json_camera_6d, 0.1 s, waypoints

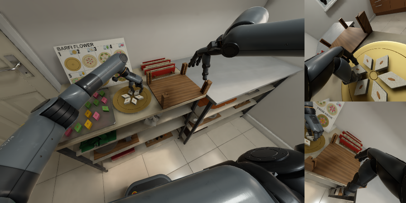R 222 -151 494, 0 67 74, -25 -72 65, 96, tips 17 -13 122, 29 106 123, 6 107 125, -18 107 121. L -100 -73 689, 0 67 74, -99 9 -8, 15, tips 16 -22 124, 25 -65 125, 6 -44 66, -13 -41 59. Camera 496, 0 -67 -74
{"right": {"position": [0.222, -0.151, 0.494], "rotation": [-0.968, 0.188, -0.169, -0.253, -0.720, 0.646], "gripper": 0.096, "thumb": [0.017, -0.013, 0.122], "index": [0.029, 0.106, 0.123], "middle": [0.006, 0.107, 0.125], "ring": [-0.018, 0.107, 0.121]}, "left": {"position": [-0.100, -0.073, 0.689], "rotation": [0.118, 0.739, -0.663, -0.993, 0.086, -0.081], "gripper": 0.015, "thumb": [0.016, -0.022, 0.124], "index": [0.025, -0.065, 0.125], "middle": [0.006, -0.044, 0.066], "ring": [-0.013, -0.041, 0.059]}}

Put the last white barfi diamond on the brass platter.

{"right": {"position": [0.222, -0.151, 0.494], "rotation": [-0.967, 0.190, -0.170, -0.255, -0.720, 0.646], "gripper": 0.096, "thumb": [0.017, -0.013, 0.122], "index": [0.029, 0.106, 0.124], "middle": [0.006, 0.107, 0.125], "ring": [-0.018, 0.107, 0.121]}, "left": {"position": [-0.101, -0.069, 0.693], "rotation": [0.117, 0.739, -0.663, -0.993, 0.085, -0.081], "gripper": 0.001, "thumb": [0.017, -0.029, 0.122], "index": [0.024, -0.058, 0.123], "middle": [0.006, -0.044, 0.066], "ring": [-0.013, -0.041, 0.059]}}
